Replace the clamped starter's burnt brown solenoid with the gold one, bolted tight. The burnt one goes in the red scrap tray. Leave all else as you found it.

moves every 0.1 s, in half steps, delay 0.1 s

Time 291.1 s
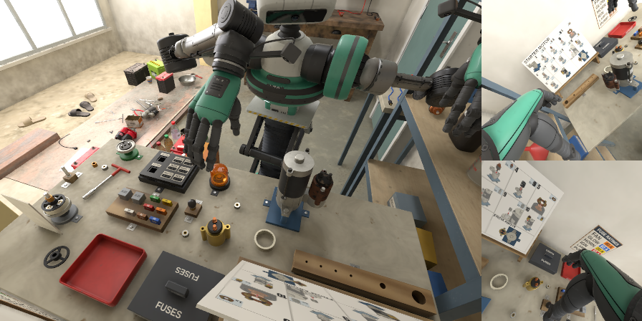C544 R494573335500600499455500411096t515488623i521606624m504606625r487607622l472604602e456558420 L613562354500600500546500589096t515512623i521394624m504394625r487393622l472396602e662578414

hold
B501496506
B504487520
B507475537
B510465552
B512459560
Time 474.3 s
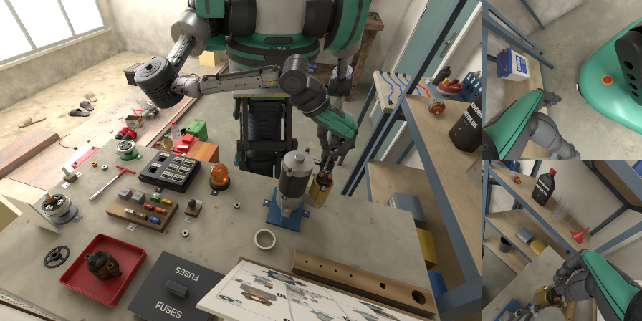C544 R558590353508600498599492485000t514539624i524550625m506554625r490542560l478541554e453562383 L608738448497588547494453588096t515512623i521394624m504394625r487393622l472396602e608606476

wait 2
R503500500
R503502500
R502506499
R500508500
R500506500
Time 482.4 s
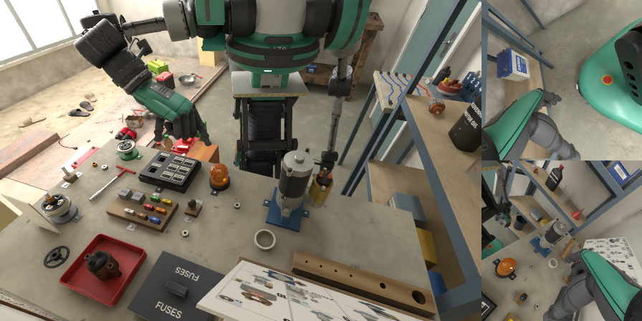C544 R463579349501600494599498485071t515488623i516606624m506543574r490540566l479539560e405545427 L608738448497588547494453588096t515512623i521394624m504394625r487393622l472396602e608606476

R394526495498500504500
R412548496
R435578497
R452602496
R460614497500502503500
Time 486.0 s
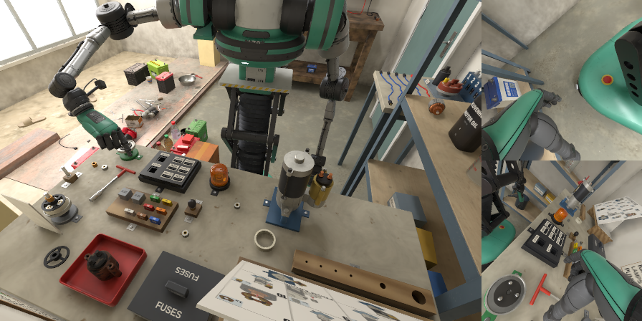C544 R401626389497600494592500461071t515488623i516606624m506543574r490540566l479539560e391552476 L592738441510588546517453586096t515512623i521394624m504394625r487393622l472396602e599606469

R500514500
hold
hold
hold
hold
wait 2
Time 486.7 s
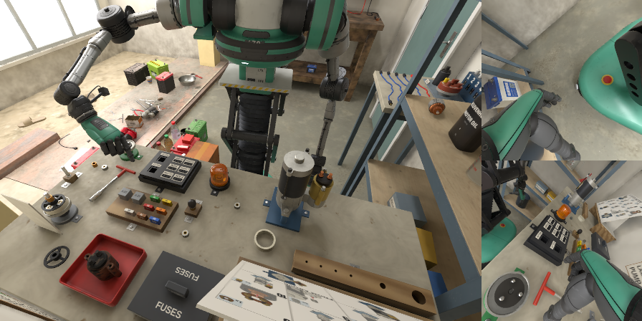C544 R401628389497600493592500460071t515488623i516606624m506543574r490540566l479539560e391552476 L592738441510588546517453586096t515512623i521394624m504394625r487393622l472396602e599606469

hold
hold
R500500500
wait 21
R500532500t500502501i499497501
R500564500
R498572501i500498501
R497560500500500500500
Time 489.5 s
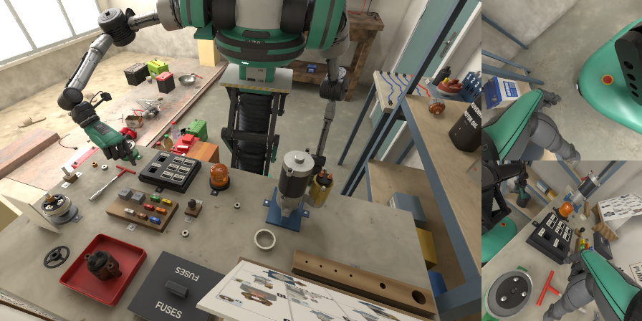C544 R401637389497600494592500461069t515490624i515603624m506543574r490540566l479539560e392557473 L592738441510588546517453586096t515512623i521394624m504394625r487393622l472396602e599606469

R500542500
R500524500
R500510500
hold
hold
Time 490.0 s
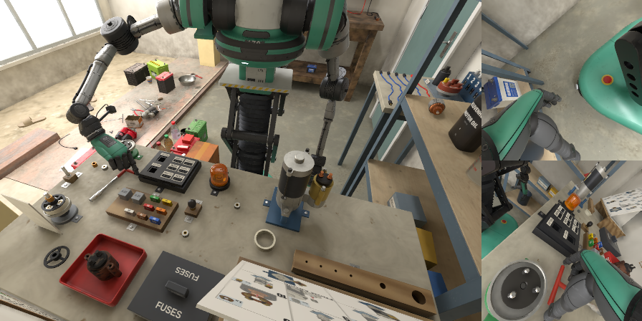C544 R400645389497600494592500461068t515490624i515602625m506543574r490540566l479539560e393561472 L592738441510588546517453586096t515512623i521394624m504394625r487393622l472396602e599606469

hold
R498500501
R500502500
R500504500
R500506500
R500506500
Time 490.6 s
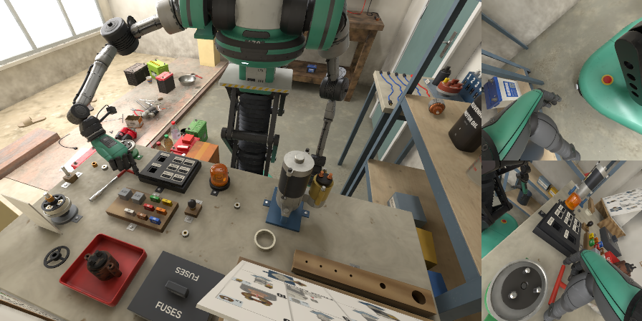C544 R400645389497600493592500460068t515490624i515602625m506543574r490540566l479539560e393561471 L592738441510588546517453586096t515512623i521394624m504394625r487393622l472396602e599606469

R500500500
hold
hold
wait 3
Ri499499500
Rt500504501i499495501
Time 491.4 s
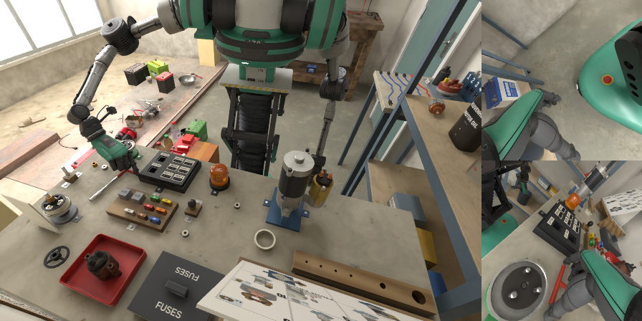C544 R400645389497600493592500460068t515490624i515602625m506543574r490540566l479539560e393561471 L592738441510588546517453586096t515512623i521394624m504394625r487393622l472396602e599606469

hold
Rt500506501i500497500
R498502501i501500499
Rt501504500i501501499
Rt501501500i501503499
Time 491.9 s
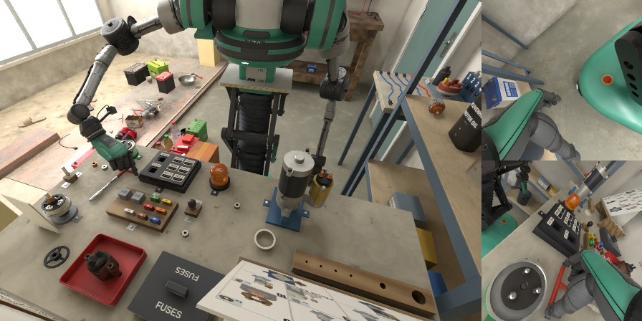C544 R401645389497600493592500460059t515496625i515596626m506543574r490540566l479539560e393561471 L592738441510588546517453586096t515512623i521394624m504394625r487393622l472396602e599606469

Rt500507502i500496501m500500498r500500498l500500499
Rt500514502i501489502m500500497r500500497l501500497
Rt500517502i501486502m500500497
Ri501486502m500500497r500500497
Rm500500497r500500497l500500498
Ri501485502m500500497l500500498
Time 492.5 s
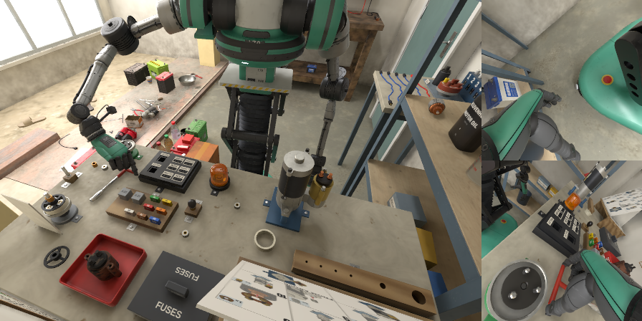C544 R400645389497600493592500460055t515499626i515595627m506544570r490540562l479539557e393561471 L592738441510588546517453586096t515512623i521394624m504394625r487393622l472396602e599606469

Rm500500497r500500497l500500498
Rm500500497l501501498
Rm500500497r500501497l500501498
hold
Rm500501497r500501498l500501498
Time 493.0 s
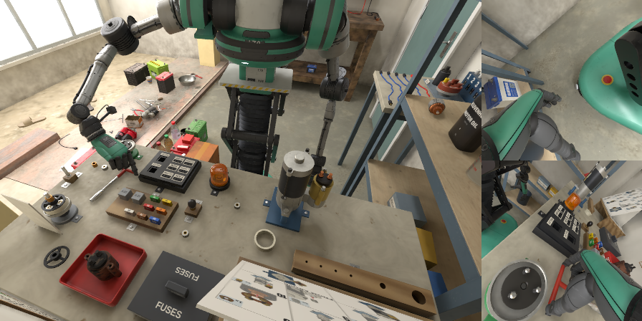C544 R400645389497600493592500460055t515499626i515595627m506544565r490541558l479541553e393561471 L592738441510588546517453586096t515512623i521394624m504394625r487393622l472396602e599606469

hold
Ri501484502r499501498
Rt501516501i501482502l500501499
Rr499501499
Rt501517501r500501499
Ri501481502
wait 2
R500472500492500503500t501515501i501485502
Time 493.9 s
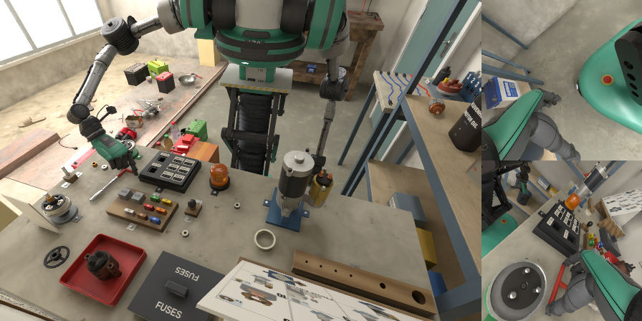C544 R400645389497600493592500460056t515499625i515595627m506545563r490543556l478542551e393561471 L592738441510588546517453586096t515512623i521394624m504394625r487393622l472396602e599606469

R498440497485500506500t500512501i500487502
R496424491482500509500t500510501i500490501
R495422486482500509500t500508501i500491501
R493426480480500507500t500508501i500492501
R491428474479500509500t500507501i500493501
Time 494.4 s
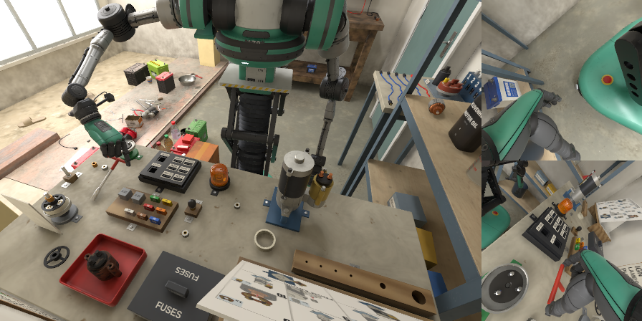C544 R399627385490597477592500460056t515499625i515595627m506545563r490543556l478542551e390550479 L592738441510588546517453586096t515512623i521394624m504394625r487393622l472396602e599606469

R487434470479500509500
R483438465479500509500
R483446458477500510500t500504500i500498500
R482450456477500510500
R490460477486500505500t500494498i500506498m500499511r500498511l501497509
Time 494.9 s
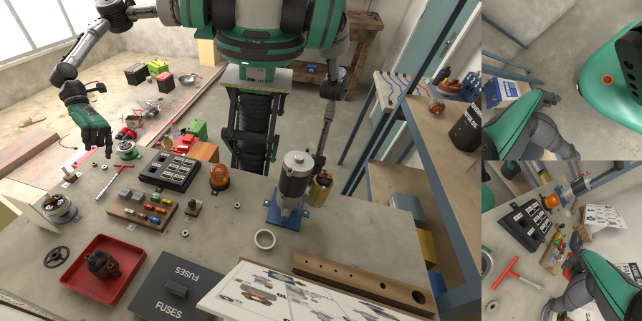C544 R394611375482589459592500460045t515507626i515588627m506545563r490543556l478542551e390546481 L592738441510588546517453586096t515512623i521394624m504394625r487393622l472396602e599606469

R496478495t500495498
Rt500497498i500504498
R501500502t500503499i500499499r500500502
Rt500506500i500496500
R500500500t500507500i500495500
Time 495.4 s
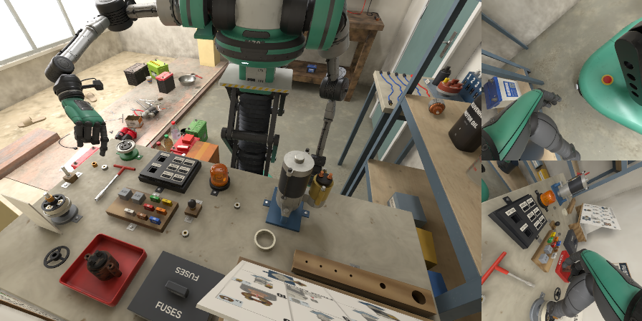C544 R394608374481588457592500460047t515505624i515591625m506544574r490540566l479539560e390544482 L592738441510588546517453586096t515512623i521394624m504394625r487393622l472396602e599606469

Rt500498500i500499500
R502506506504500499500t499491500i500507500
R504516512509500496500t499484500i500513500
R506524515512500493500t500484499i500515498
R508526517515500494500
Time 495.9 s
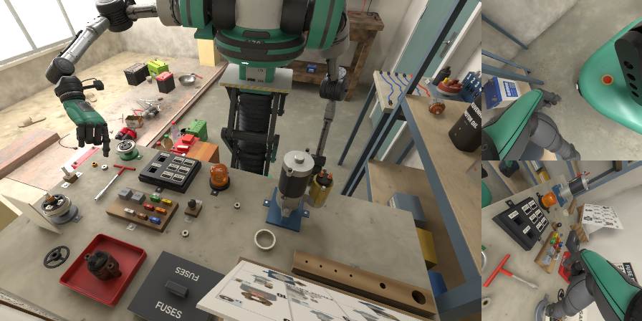C544 R395611376484591462592500460065t515492624i515602625m506544574r490540566l479539560e390546481 L592738441510588546517453586096t515512623i521394624m504394625r487393622l472396602e599606469

R509526518515500494500
R509524518515500494500
R508526517515500494500
R508524517515500494500
R506524518515500494500
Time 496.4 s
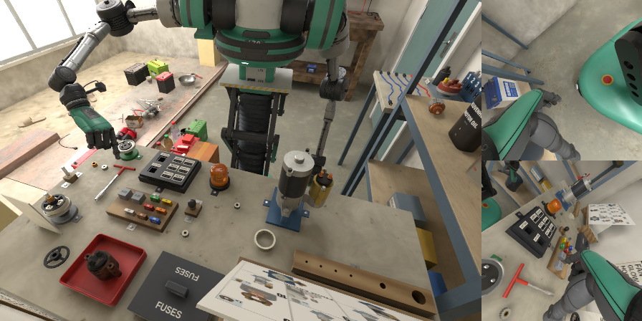C544 R397618382489596475592500460071t515488623i515604624m506544574r490540566l479539560e390549479 L592738441510588546517453586096t515512623i521394624m504394625r487393622l472396602e599606469

R506526518515500494500
R508526517515500494500
R508526517515500494500
R509526518515500494500
R509524518515500494500
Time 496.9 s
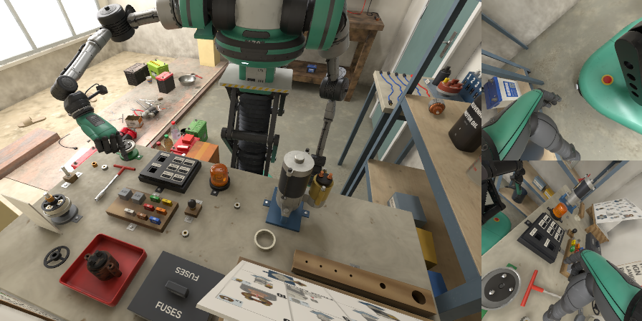C544 R399626387495599489592500460071t515488623i515604624m506544574r490540566l479539560e391552477 L592738441510588546517453586096t515512623i521394624m504394625r487393622l472396602e599606469

R504516512509500496500
R501508504
hold
hold
R500498500
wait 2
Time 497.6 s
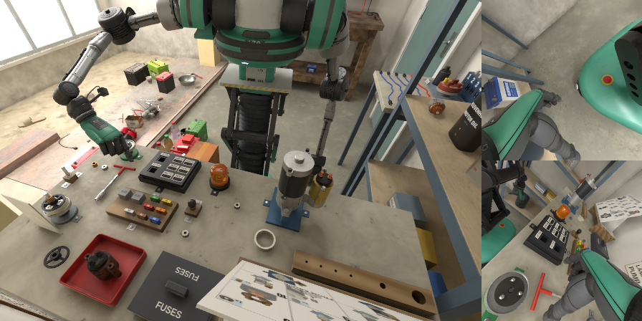C544 R400628389497600493592500460071t515488623i515604624m506544574r490540566l479539560e391554476 L592738441510588546517453586096t515512623i521394624m504394625r487393622l472396602e599606469

hold
R495532506501488502500t500501500i500498500
R491562514501476502500t500507502i500492502m500500499r500500499l500500499
R491572514502474499500t500502501i501500500m500500501r500499500l500500499
R491560512500478500500i500504499r500500501l500499500
R496542508m500500501r500500501l500500501
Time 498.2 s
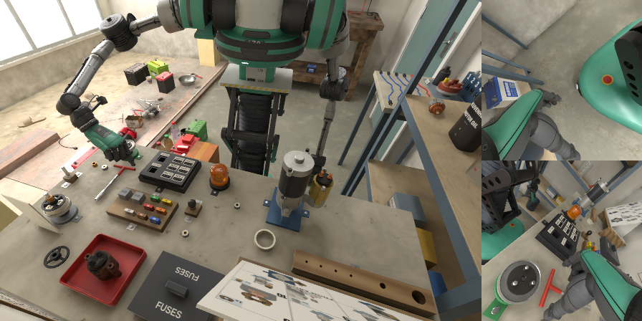C544 R398640391499600493597499475064t515491624i515597626m506544574r490540566l479539559e393562471 L592738441510588546517453586096t515512623i521394624m504394625r487393622l472396602e599606469

R500526503i500504499
hold
hold
R500500500
R500500500
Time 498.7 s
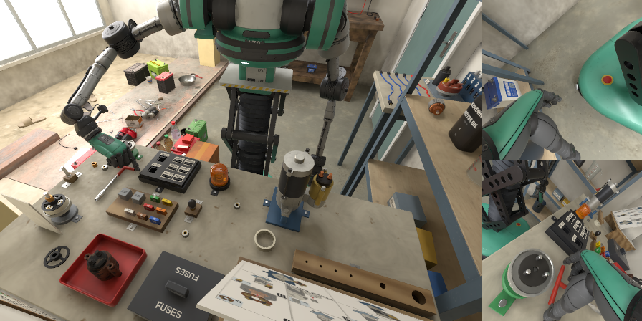C544 R398645392498600493597500478068t515491624i515603625m506544575r490540566l479539560e394563470 L592738441510588546517453586096t515512623i521394624m504394625r487393622l472396602e599606469

hold
R500500500
R500504500
R500506500
R500506500
R500506500
R500498500
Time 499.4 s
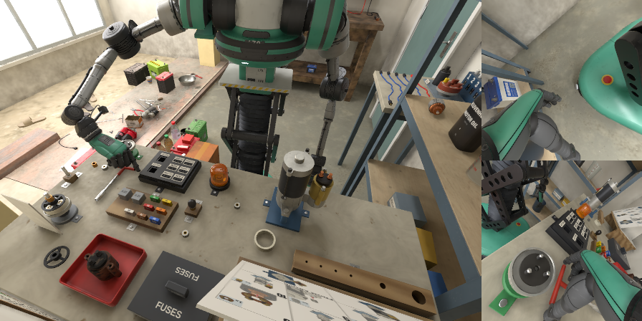C544 R398645392498600493597500477068t515490624i515603625m506544575r490540566l479539560e394564470 L592738441510588546517453586096t515512623i521394624m504394625r487393622l472396602e599606469

R500498500
hold
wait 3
Rt500506501i500496501
R500502500t500507501i500495501
Ri500494500
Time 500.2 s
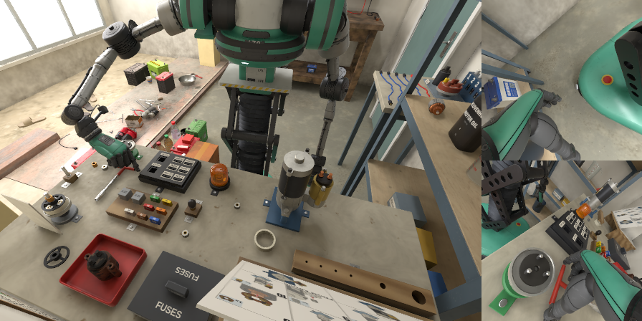C544 R398645392498600493597500478063t515495625i515601625m506544575r490540566l479539560e394564470 L592738441510588546517453586096t515512623i521394624m504394625r487393622l472396602e599606469

Rt500504500i500494500
Rt500504500i500493501
Rt500504500i500492501
Rt500505500
Rt500505500
Rt500505501m500500499r500500499l500500499
Rt500512501i500487502m500500497r500500497l500500497
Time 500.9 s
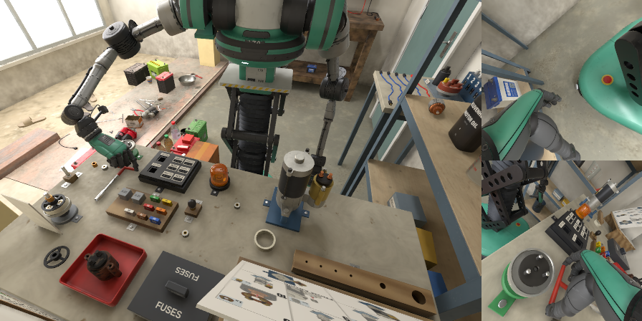C544 R398645392499600493597500478056t515499624i515596625m506544574r490540566l479539560e394564470 L592738441510588546517453586096t515512623i521394624m504394625r487393622l472396602e599606469

Rt501518501i501480502l501500497
Rm500500497r500500497
Rt501518501i502480501m500500497r500500497l501501497
Rm500500497r500500497
Ri501480501m500500497r500500497l500500498
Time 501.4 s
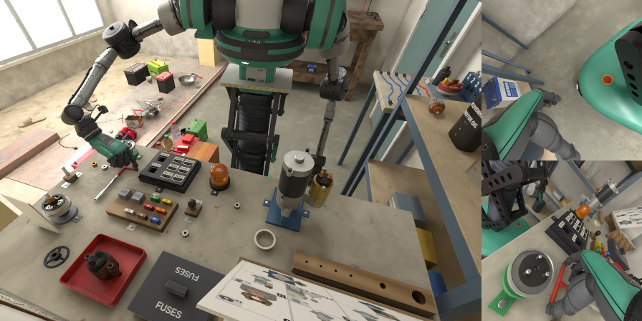C544 R398645391499600492597500478054t515500625i515595625m506544569r490540561l479540555e394564470 L592738441510588546517453586096t515512623i521394624m504394625r487393622l472396602e599606469

Rm500500497r500500497l500500498
hold
Rm500500497r500501497l500501498
hold
Rm500500497l500501498
hold
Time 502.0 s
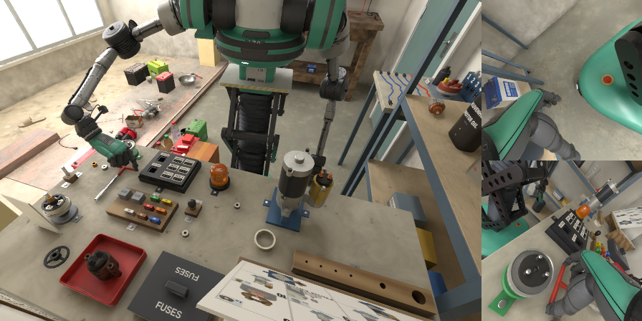C544 R398645392499600493597500478054t515500625i515595625m506544564r490541557l479541552e394564470 L592738441510588546517453586096t515512623i521394624m504394625r487393622l472396602e599606469

R498496501498500501500t500516500i501483501m500501498r499501499l500501499
R497466500492500503500t500514500i501485501
R498436494484500505500t500512501i501486501r500502499
R499422488479500506500t500512501i500487501
R498422484478500504500t500511501i500489501
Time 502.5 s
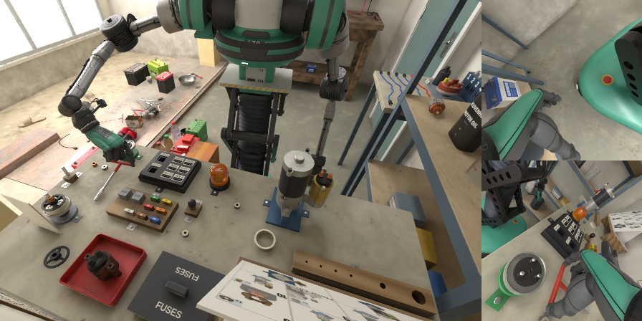C544 R398634390496598483597501478055t515499625i515594626m506545563r490543556l478542551e392557476 L592738441510588546517453586096t515512623i521394624m504394625r487393622l472396602e599606469

R496426478478500504500
R492430473478498504500
R492434466478498504500t500511501i500490501
R491440459478500504500
R491446454476500505500
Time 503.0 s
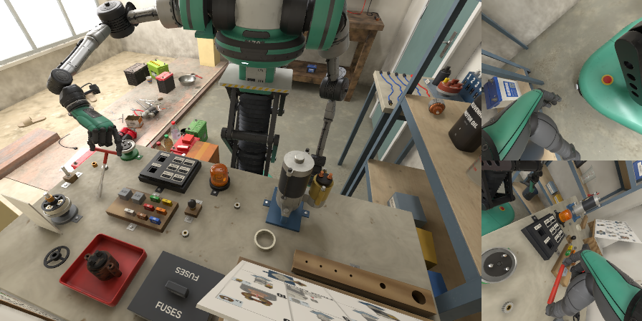C544 R396616381492593463598500478055t515499625i515594625m506545563r490543556l478542551e390549480 L592738441510588546517453586096t515512623i521394624m504394625r487393622l472396602e599606469

R490448460476500505500
R496446485485500504500
R503438510i501491501
R507434530497500500500
R509440531t500510501
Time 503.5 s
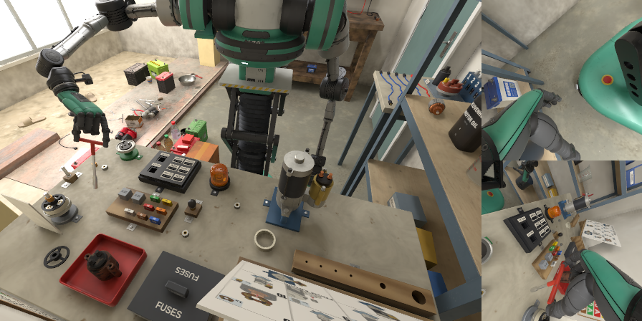C544 R395600379489587453598500478055t515499625i515594625m506545563r490543556l478542551e390541484 L592738441510588546517453586096t515512623i521394624m504394625r487393622l472396602e599606469

R504464519
hold
hold
hold
hold
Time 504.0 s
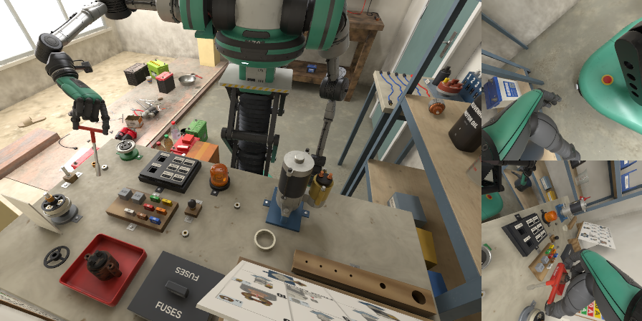C544 R395596381490587453598500478055t515499625i516594626m506545563r490543556l478542551e390536486 L592738441510588546517453586096t515512623i521394624m504394625r487393622l472396602e599606469

R524450499t501514501i500487501m500500501
R550404497500502500500t501524500i500478500r499500501l500500501
R566398498498510497500t502532499i501470499
R576420498496520491500i502470499
R582442496493532488500t502532498i502469499r500500499l500500499e512460529
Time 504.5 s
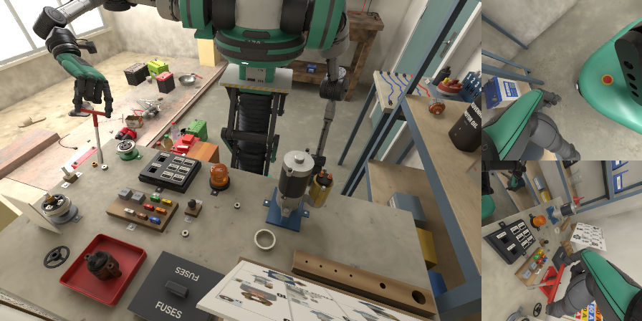C544 R408577381488587452595497470054t516500625i515594625m506545563r490543557l478542552e391529490 L592738441510588546517453586096t515512623i521394624m504394625r487393622l472396602e599606469

R586458495491542484500m500500499
R589466495490546483500t501531498
R586470495490544483500
R568478496492532486500
R543488497496518491500
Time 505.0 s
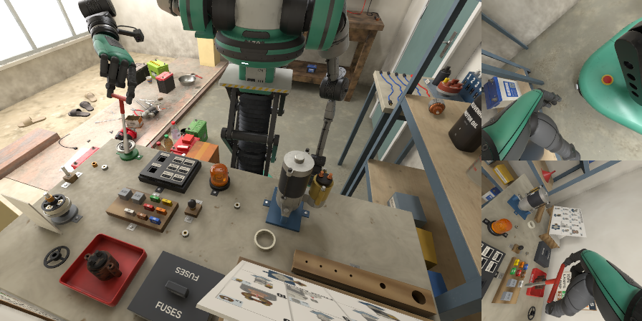C544 R429569379480586452577483438054t516501625i515594625m506545563r490543556l478542551e397512495 L592738441510588546517453586096t515512623i521394624m504394625r487393622l472396602e599606469

R523492497496512495500
R520492497496510495500
R519490498496510495500e551412479
R524492499498510494500
R532492499498508494500e579404462
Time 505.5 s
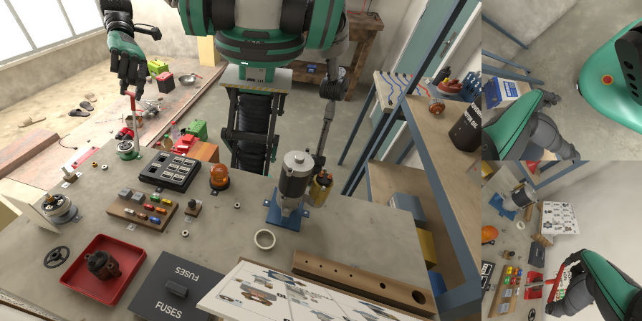C544 R435566379479585452568478430054t516501625i515594625m506545563r490543556l478542551e409490489 L591738441510588546517453586096t515512623i521394624m504394625r487393622l472396602e599606469

R532494499498508497500e563434470
R525490496496514495500e548458481
R526490498495518494500e539470485
R524492499497518492500e526482491
R516494501t499531498e509494496
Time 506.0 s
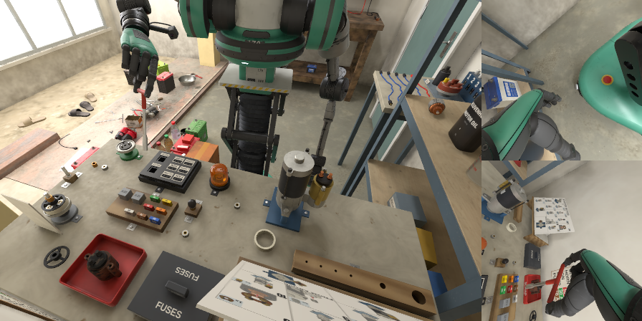C544 R443564378477585453558473423054t516501625i515594625m506545563r490543556l478542551e422478484 L592738441510588546517453586096t515512623i521394624m504394625r487393622l472396602e599606469

R506498501
hold
hold
hold
hold
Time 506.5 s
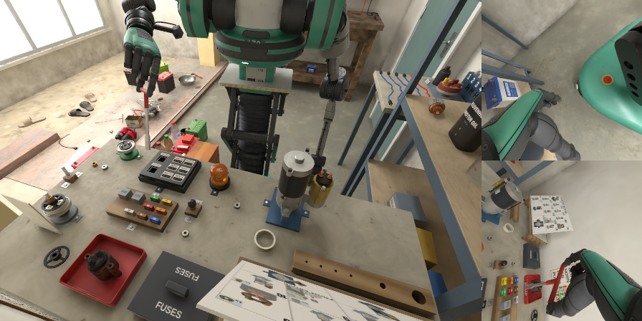C544 R443564378477585453557472423054t514501625i515594625m506545563r490543556l478542551e422478484 L592738441510588546517453586096t515512623i521394624m504394625r487393622l472396602e599606469

hold
hold
hold
R498492501498504491500
R495486504500506483500t502531499
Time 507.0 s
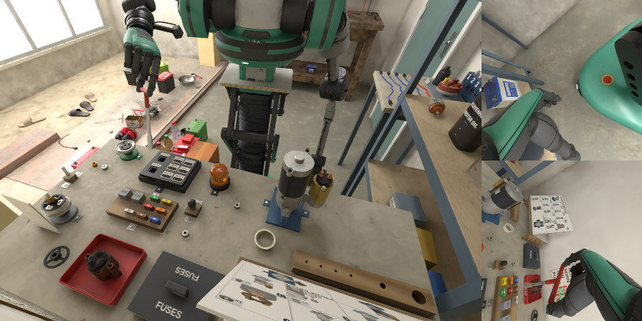C544 R444564378479586453555471422054t514501625i515594625m506545563r490543556l478542551e422479484 L592738441510588546517453586096t515512623i521394624m504394625r487393622l472396602e599606469

R495482506501506479500e479520529
R493482508501504479500e479522529
R495484506500504480500e478524527
R496486505500504480500e478526524
R496488505501504479500
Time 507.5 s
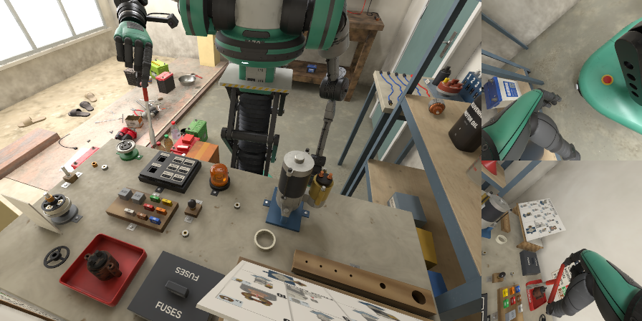C544 R443560380494589454545461420054t515500625i515594625m506545563r490543556l478542551e415485492 L592738441510588546517453586096t515512623i521394624m504394625r487393622l472396602e599606469

R496486505503504480500
R498486504503502480500
R499488506503502480500
R501490504503502480500
R501490504503502480500
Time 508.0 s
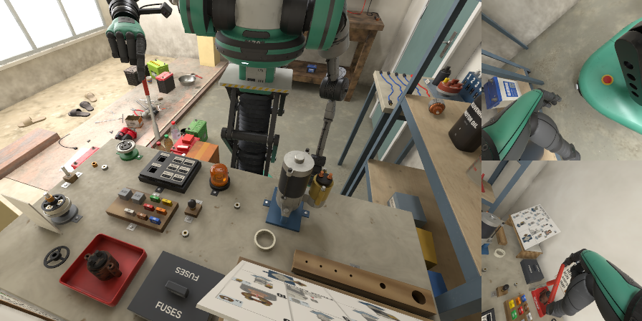C544 R443557381509589456536456418054t515500625i515594625m506545563r490543556l478542551e409493497 L592738441510588546517453586096t515512623i521394624m504394625r487393622l472396602e599606469

R502486506505502474500e466554521
R505484506506502468500e459572521
R508486507508500464500e461572515
R512490506511498464500e469564506
R518490504510496467500e473556498
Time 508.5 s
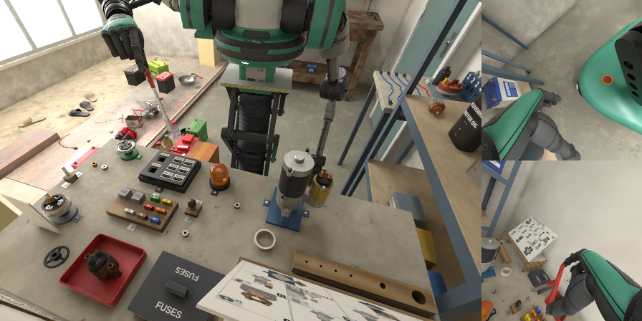C544 R446553383534586462522453414054t515500625i515594625m506545563r490543556l478542551e400509501 L591738441510588546517453586096t515512623i521394624m504394625r487393622l472396602e599606469

R522492503511494469500e477552493
R523490500514494472500e479542486
R527494499517494472500e480540480
R532492499516492475500e481538474
R533496497517490477500
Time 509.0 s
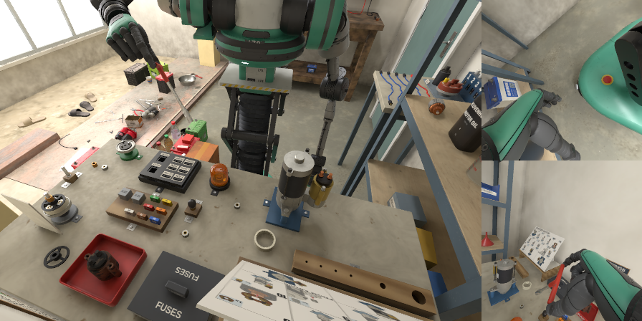C544 R454551384558578476516460410054t515500625i515594625m506545563r490543556l478542551e394521497 L592738441510588546517453586096t515512623i521394624m504394625r487393622l472396602e599606469

R538496497517490480500t503532498
R542496496518490481500
R546496495519488486500
R546496495522488489500e484626426
R542496493523492490500e498638418
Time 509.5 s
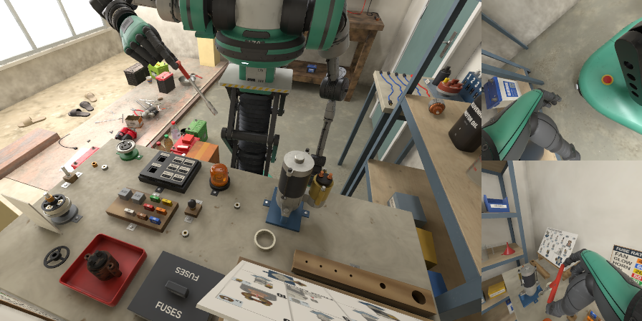C544 R466550384571571496520475405054t516501625i515594625m506545563r490543556l478542551e390541483 L592738441510588546517453586096t515512623i521394624m504394625r487393622l472396602e599606469

R547496492522492493500e512604410
R554500495522492499500e518566414
R558498497521492501500
R558498497521492504500
R556500498522494509500
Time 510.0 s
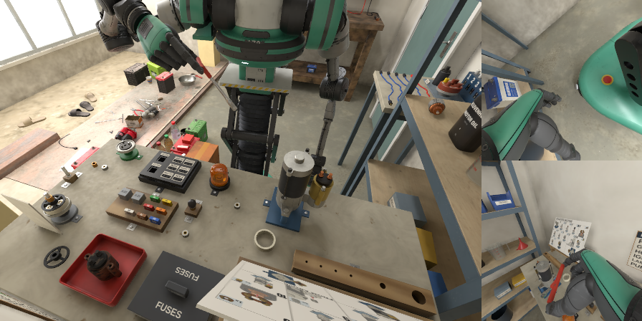C544 R479550383571569516527495404054t516501625i515594625m506545563r490543556l478542551e394558460 L592738441510588546517453586096t515512623i521394624m504394625r487393622l472396602e599606469

R556502498521496511500
R554502499521498514500
R554502499519500518500
R553502500517502520500
R551506501515504524500
